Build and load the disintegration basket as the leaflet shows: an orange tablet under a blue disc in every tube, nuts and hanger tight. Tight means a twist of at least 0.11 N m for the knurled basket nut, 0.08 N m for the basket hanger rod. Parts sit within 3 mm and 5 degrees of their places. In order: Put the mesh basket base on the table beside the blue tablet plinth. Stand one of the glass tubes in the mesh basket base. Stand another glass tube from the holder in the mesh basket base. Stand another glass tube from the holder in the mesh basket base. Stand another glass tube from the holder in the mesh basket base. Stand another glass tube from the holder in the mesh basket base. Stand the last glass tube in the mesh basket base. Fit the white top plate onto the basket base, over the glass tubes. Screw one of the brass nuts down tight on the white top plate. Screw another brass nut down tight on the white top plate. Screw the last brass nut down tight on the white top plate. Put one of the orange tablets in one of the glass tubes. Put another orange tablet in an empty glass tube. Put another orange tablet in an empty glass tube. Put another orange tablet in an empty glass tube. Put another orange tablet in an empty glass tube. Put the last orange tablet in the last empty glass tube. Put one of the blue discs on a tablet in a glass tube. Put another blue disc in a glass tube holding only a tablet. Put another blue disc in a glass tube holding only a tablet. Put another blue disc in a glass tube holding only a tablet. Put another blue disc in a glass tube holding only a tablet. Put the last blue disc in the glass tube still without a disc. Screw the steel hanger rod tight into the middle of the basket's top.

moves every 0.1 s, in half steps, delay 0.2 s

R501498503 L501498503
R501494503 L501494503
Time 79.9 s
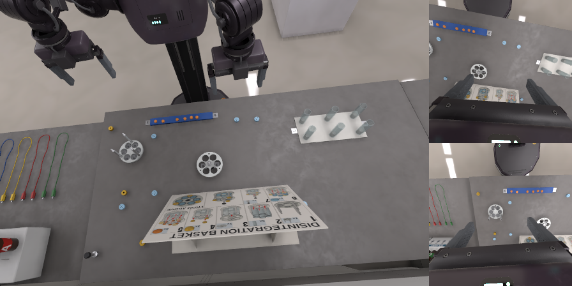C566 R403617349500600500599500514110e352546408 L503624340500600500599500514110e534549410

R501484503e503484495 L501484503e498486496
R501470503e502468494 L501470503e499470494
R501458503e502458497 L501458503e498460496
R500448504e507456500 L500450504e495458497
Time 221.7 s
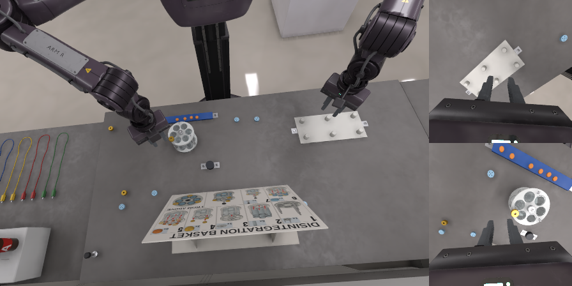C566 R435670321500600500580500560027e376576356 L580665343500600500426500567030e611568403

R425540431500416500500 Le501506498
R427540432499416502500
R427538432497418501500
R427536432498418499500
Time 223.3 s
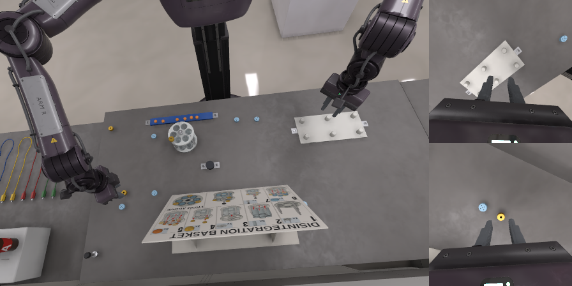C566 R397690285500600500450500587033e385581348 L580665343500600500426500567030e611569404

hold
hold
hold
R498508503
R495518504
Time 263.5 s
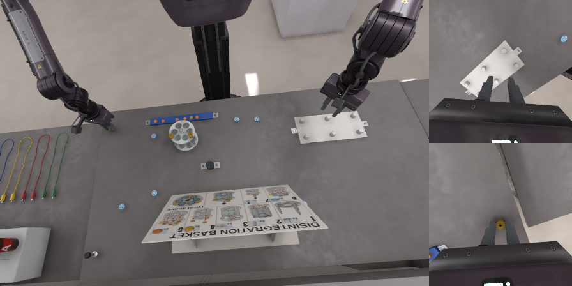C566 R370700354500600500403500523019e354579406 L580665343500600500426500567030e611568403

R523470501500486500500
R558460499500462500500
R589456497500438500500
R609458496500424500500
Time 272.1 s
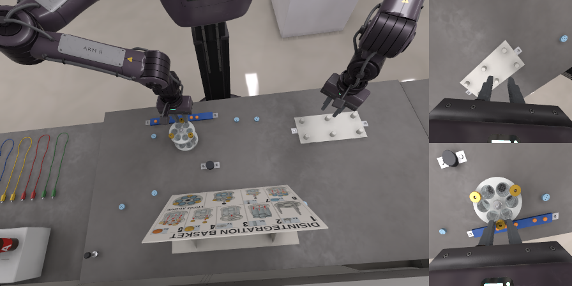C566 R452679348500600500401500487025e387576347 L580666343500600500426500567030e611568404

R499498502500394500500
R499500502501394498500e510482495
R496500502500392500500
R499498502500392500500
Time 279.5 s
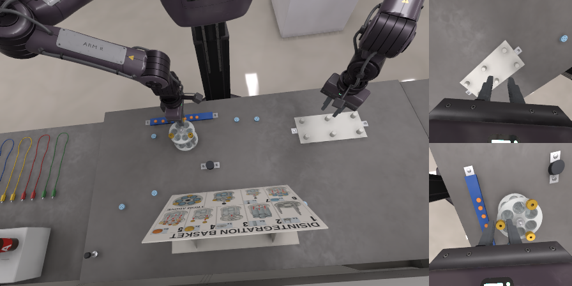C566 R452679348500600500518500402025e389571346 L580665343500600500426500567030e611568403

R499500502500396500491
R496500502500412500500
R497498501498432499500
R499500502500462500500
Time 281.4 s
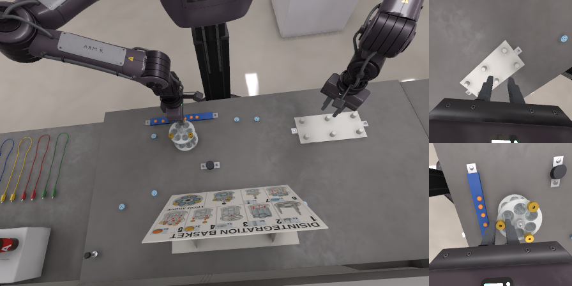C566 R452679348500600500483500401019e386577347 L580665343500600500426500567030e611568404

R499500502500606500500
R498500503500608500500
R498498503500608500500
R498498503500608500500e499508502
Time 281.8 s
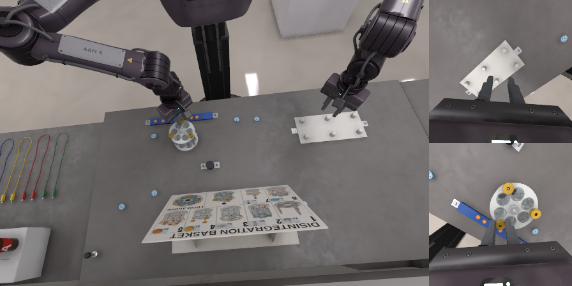C566 R452679348500600500416500446019e385580348 L580666343500600500426500567030e611568403

R499500502500608500500
R499500502500608500500
R499498502500608500500
R499498502500608500500e502508501
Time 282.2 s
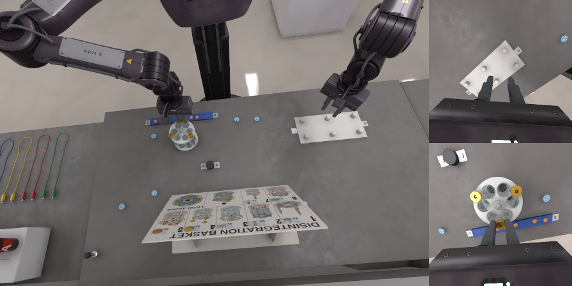C566 R452679348500600500404500526019e384583349 L580665343500600500426500567030e611568404

R499500502500608500500
R499500502500606500500
R499498502500606500500e502508501
R499498502500608500500e503488495
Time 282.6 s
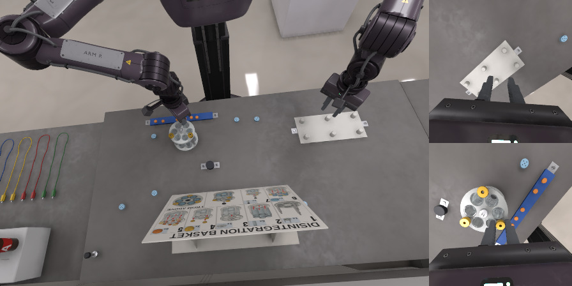C566 R452679348500600500455500589019e383585350 L580665343500600500426500567030e611568404

R499500502500608500500
R499500502500608500500
R499498502500608500500e499508502
R499498502500608500500
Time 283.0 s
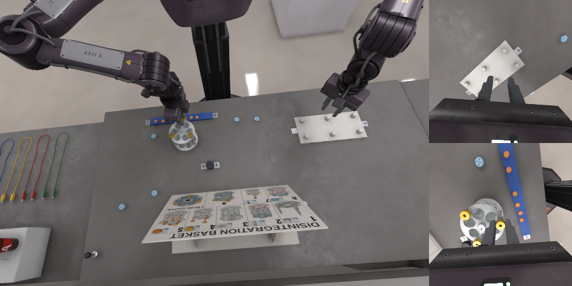C566 R452680348500600500535500594019e383585350 L580665343500600500426500567030e611568403

R499500502500604500500
R499500502500588500500
R497498501500568500510e500502500
R497498501500540500506
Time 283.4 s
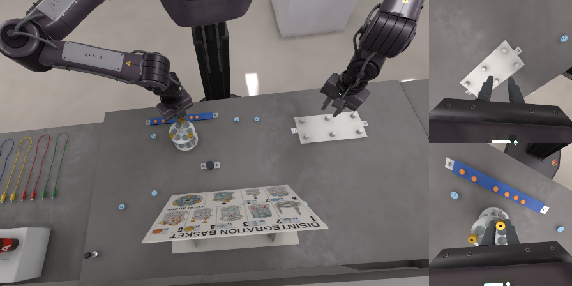C566 R452680348500600500592500540019e383588351 L580665343500600500426500567030e611568403

hold
hold
R498500503500492500500
R498500503500454500500
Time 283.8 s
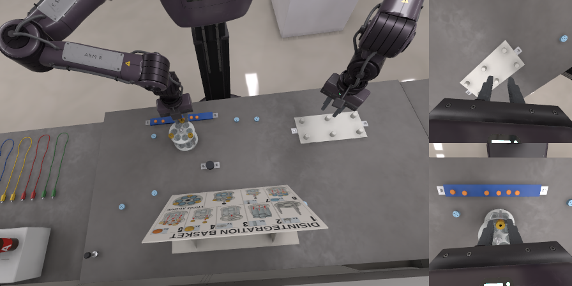C566 R452679348500600500599500516029e383587351 L580665343500600500426500567030e611568404

R499500502498412499500e505488496
R499500502498394499500e509468489
R499498502500392500500
R499498502500394500500e509484494
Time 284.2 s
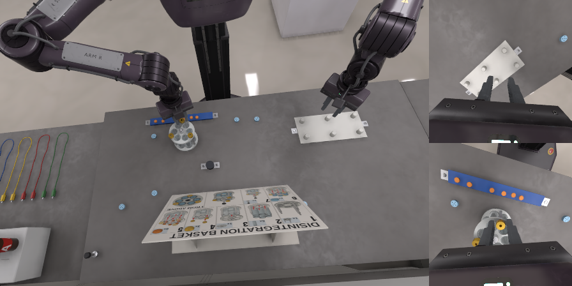C566 R452680348500600500582500558025e384584350 L580665343500600500426500567030e611568404

R498500503500394500500
R499498502500392500500e509486494
R499498502500392500500
R499500502500392500500
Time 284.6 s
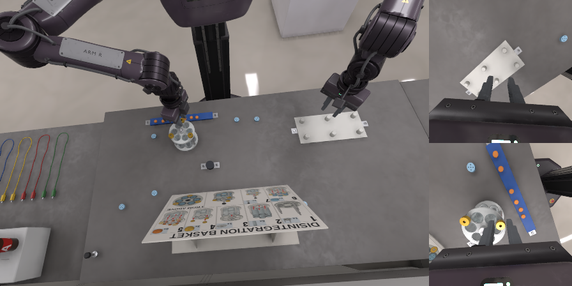C566 R452680348500600500512500599025e385581348 L580665343500600500426500567030e611568404

R498500503500392500500
R499498502498394499500
R499498502498394499500
R498500503500392500500
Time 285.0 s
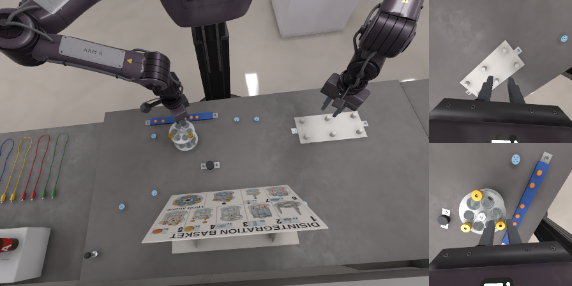C566 R452680348500600500435500576025e386579348 L580666343500600500426500567030e611568404

R499500502500392500500e510486492
R499498502500394500500
R499498502500394500500
R499500502500392500500e511480493
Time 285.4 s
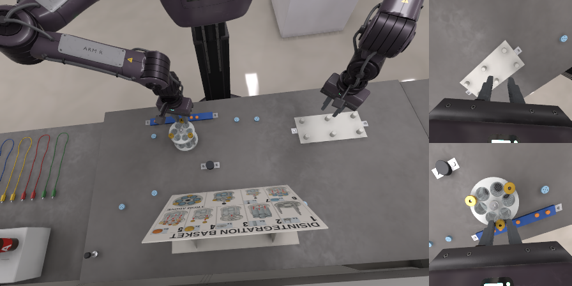C566 R452680348500600500401500513025e387577347 L580666343500600500426500567030e611568404

R497500501498392499500
R497498501500394500500
R498498503500394500500
R499500502500392500500
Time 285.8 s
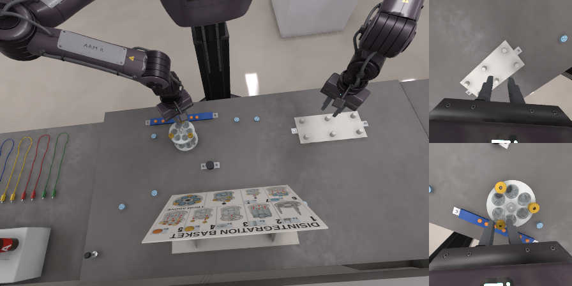C566 R452680348500600500430500428025e389572346 L580666343500600500426500567030e611568404

R499500502500392500500e504496498
R499498502500392500500e493508503
R499498502500394500500
R496500502500394500500
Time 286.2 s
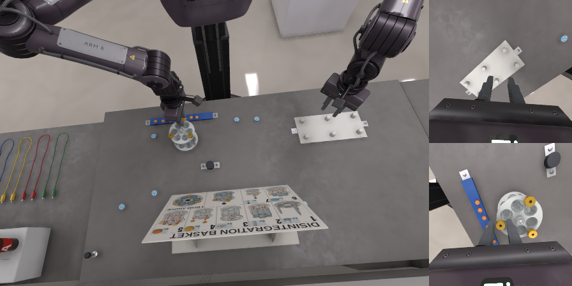C566 R452679348500600500507500400025e389572346 L580666343500600500426500567030e611568404

R499500502500396500491
R499500502500410500500
R497498501500432500500
R499498502500462500500
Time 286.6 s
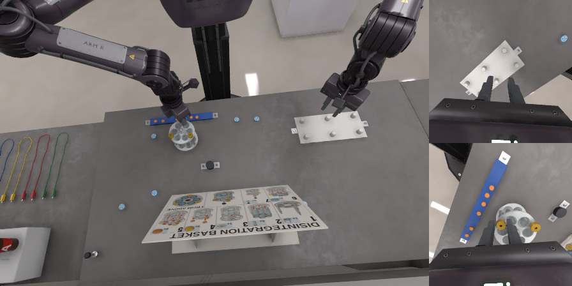C566 R452680348500600500576500435025e390570345 L580665343500600500426500567030e611568404

hold
hold
hold
R499500502500500500495
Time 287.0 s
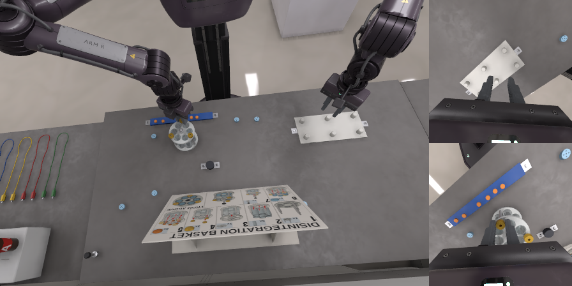C566 R452679348500600500589500455019e391569345 L580665343500600500426500567030e611568404

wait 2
R499500502500550500500e498502499
R499500502500600500500
R499500502500614500500
R498500503500616500500
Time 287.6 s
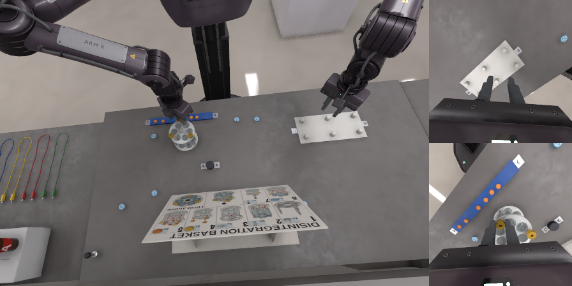C566 R452679348500600500567500425019e390570345 L580665343500600500426500567030e611568403

R499500502498616499500e490518505
R499500502498616499500 Le499500497
R499500502500616500500e492514505 Le499504497
R499500502500616500500
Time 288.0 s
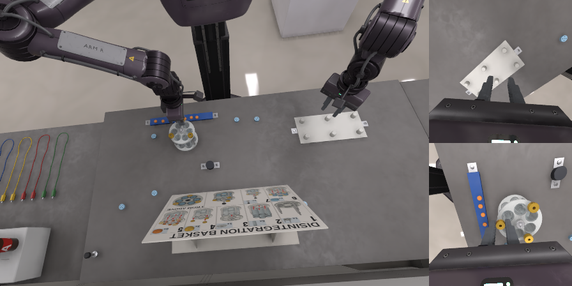C566 R452680348500600500483500401019e388575346 L580666343500600500426500567030e611568403

R499500502498616499500
R499500502498616499500e492512502
R499500502500616500500
R499500502500614500500
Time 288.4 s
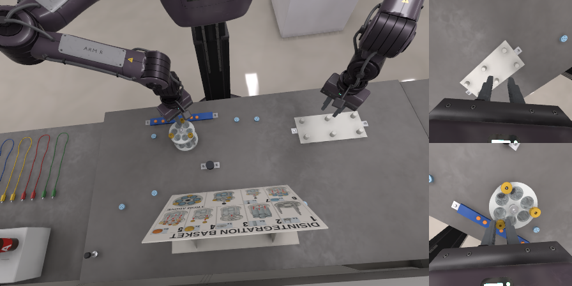C566 R452680348500600500419500442019e386578347 L580666343500600500426500567030e611568404

R496500502500616500500
R496500502500616500500e496508502
R499500502500614500500
R499500502500616500500
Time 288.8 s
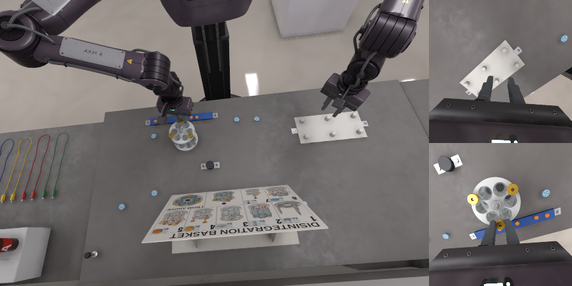C566 R452680348500600500407500538019e385581348 L580666343500600500426500567030e611568404

R497500501500616500500
R497500501500616500500
R499500502500616500500e499508502
R499500502500616500500
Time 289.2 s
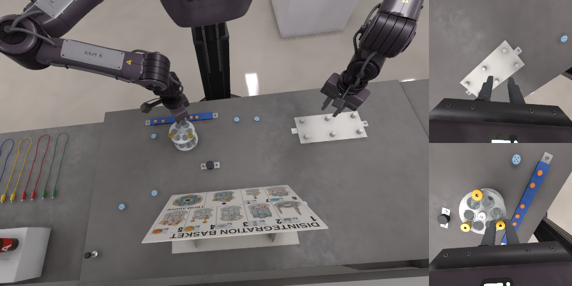C566 R452680348500600500472500596019e384585350 L580665343500600500426500567030e611568404

R499500502500616500500e502494497
R499500502500616500500
R499500502500616500500e500504500
R499500502500612500500
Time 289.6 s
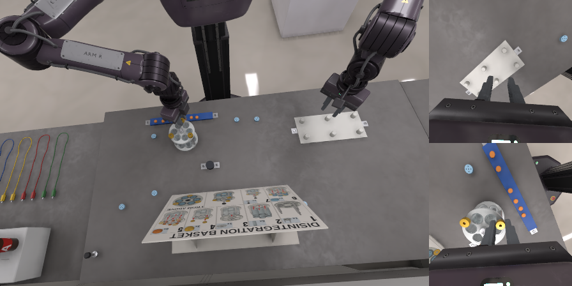C566 R452680348500600500548500588019e384585350 L580666343500600500426500567030e611568403

R499500502500594500500
R499500502500572500510
R499500502500542500506e501498498
hold
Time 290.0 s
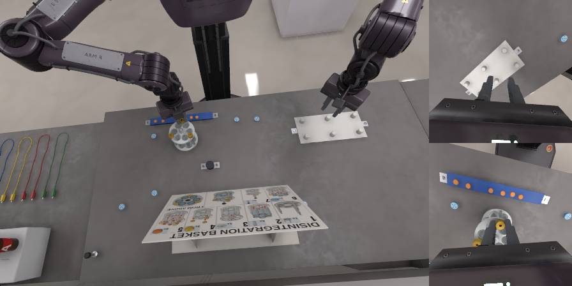C566 R452680348500600500597500523019e383587350 L580665343500600500426500567030e611568404

hold
hold
hold
R499498502498492499500
R499498502498452499500
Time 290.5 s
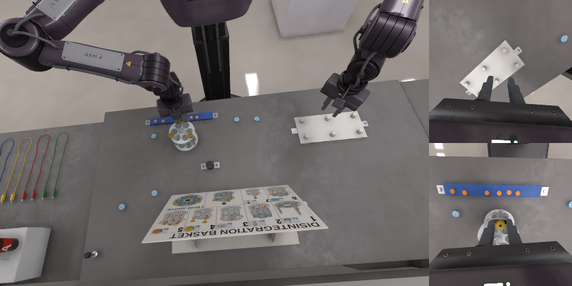C566 R452680348500600500598500518025e383586350 L580666343500600500426500567030e611568404

R498498503500410500500
R498498503500392500500
R499500502500388500500e507484493
R499500502500388500500
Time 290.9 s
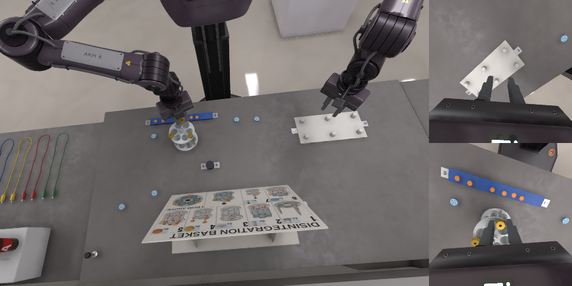C566 R452680348500600500586500552025e383586350 L580665343500600500426500567030e611568404

R499498502500388500500
R498498503500388500500
R499498502500388500500e507484493
R499498502498388499500
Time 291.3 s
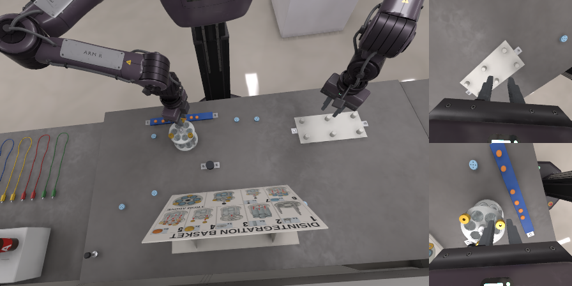C566 R452680348500600500516500599025e384583349 L580666343500600500426500567030e611568404

R497498501498388499500
R496500502500388500500e506484494
R499500502500388500500
R501498503500388500500
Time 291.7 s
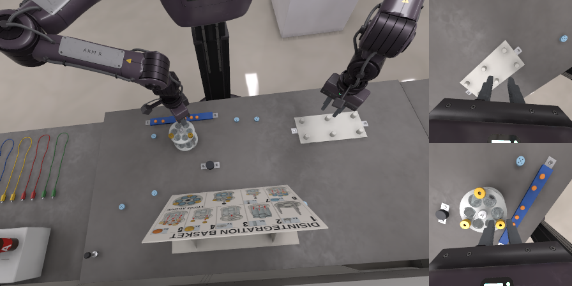C566 R452679348500600500435500576025e385580348 L580666343500600500426500567030e611568404

R499498502500388500500e509486494
R499498502498390499500
R499498502498390499500e508482495
R497500501500388500500
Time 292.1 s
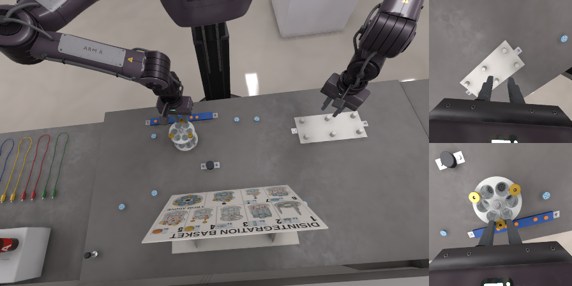C566 R452679348500600500401500489025e387576347 L580666343500600500426500567030e611568404

R499498502500388500500
R499498502500388500500e510482495
R499498502500388500500
R499498502500388500500e497502501
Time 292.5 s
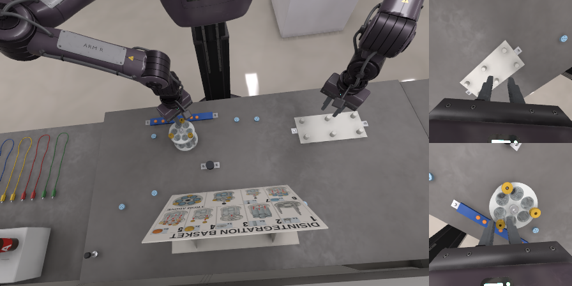C566 R452679348500600500435500424025e388573346 L580665343500600500426500567030e611568404

R498500503500392500475
R496500502500408500500
R497498501500428500500
R499498502500460500500
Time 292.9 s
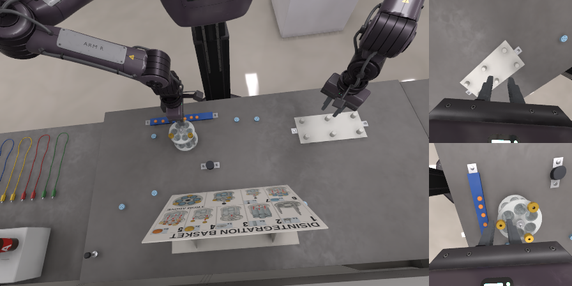C566 R452679348500600500523500403025e389571346 L580665343500600500426500567030e611568404

hold
R499500502
hold
hold
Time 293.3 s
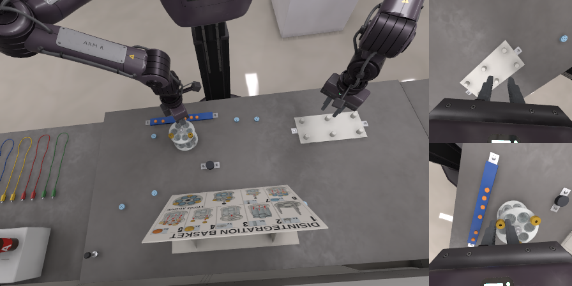C566 R452679348500600500547500412018e390571345 L580665343500600500426500567030e611568404

hold
R499500502500544500500
R499500502500588500500e497512501
R499500502500602500500
R499500502500602500500
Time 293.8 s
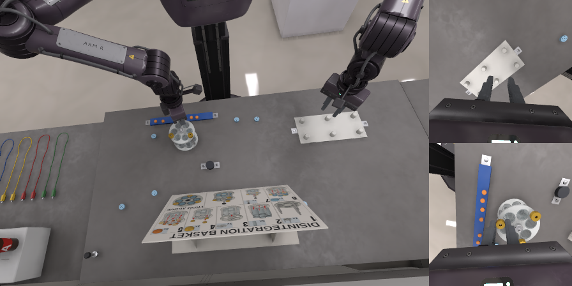C566 R452679348500600500515500401018e389572346 L580665343500600500426500567030e611568404

R499500502498602499500
R499500502498602499500e492512505 Le497500493
R499500502500604500500
R499500502500602500500
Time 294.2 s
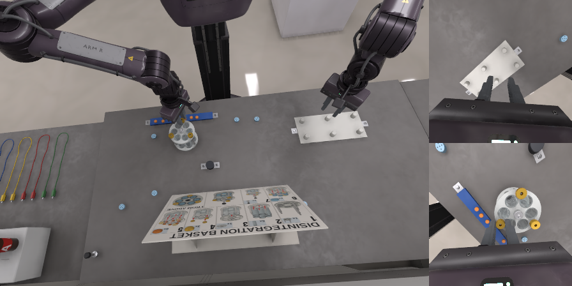C566 R452679348500600500448500414018e387575347 L580666343500600500426500567030e611568403

R499500502498602499500e495512504 Le497500493
R499500502498604499500
R499500502500604500500
R497500501500602500500
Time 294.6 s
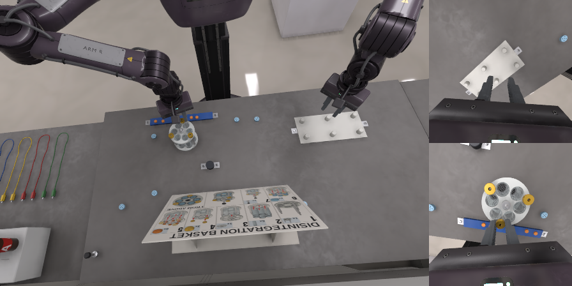C566 R452679348500600500403500477018e386578347 L580666343500600500426500567030e611568404

R497502501500602500500e499510502
R497504501500602500500
R497506501500602500500
R497508501500600500500
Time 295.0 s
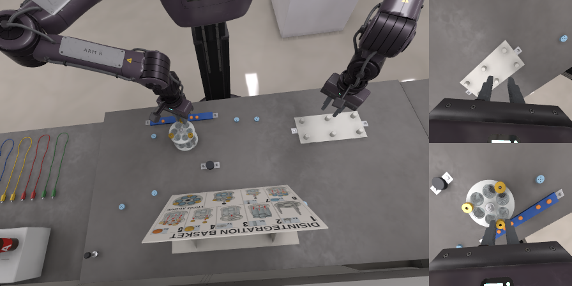C566 R452679348500600500421500561018e385581348 L580665343500600500426500567030e611568403

R497510501500586500500e500510500
R497510501500570500500
R497508501500562500500
R497508501500560500500
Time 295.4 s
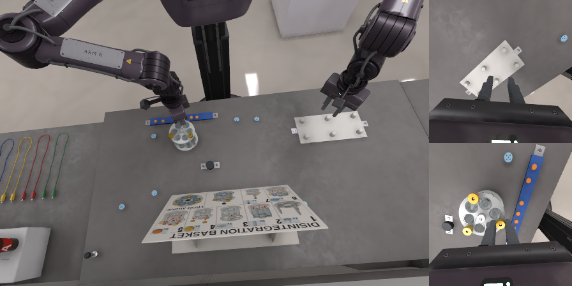C566 R452679348500600500476500597018e384583349 L580666343500600500426500567030e611568403

R497510501500560500500
R497510501500562500500
R497510501500562500500e500506500
R496512502500556500500
